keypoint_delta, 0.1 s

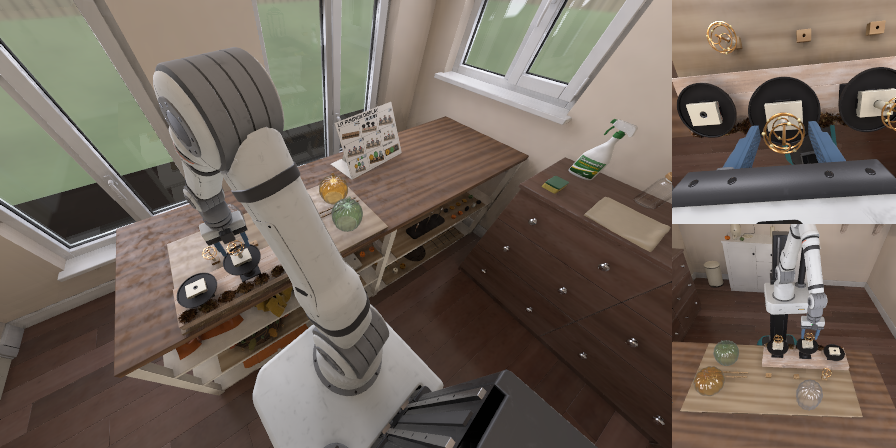R -318 589 414, -1 100 0, 85 1 52, 61. Base. Head -40 49. Camera 791, 0 76 65, 100 0 0

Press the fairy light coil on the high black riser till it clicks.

R501471500500500500500500500 B500500500
